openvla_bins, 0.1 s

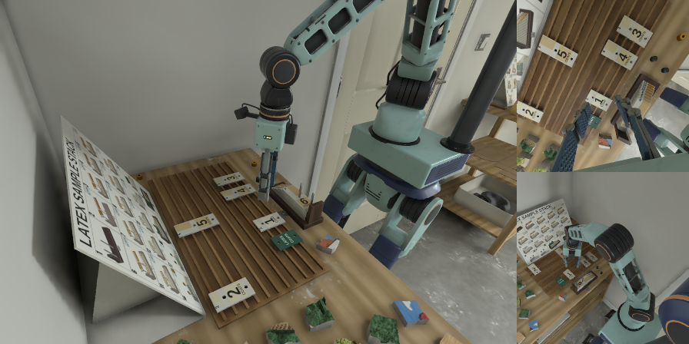R 21 32 714, -7 83 55, 26 -52 82, 55. Base. Camera 533, 7 -83 -55

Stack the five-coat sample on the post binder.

116 131 126 129 113 120 102 128 128 128
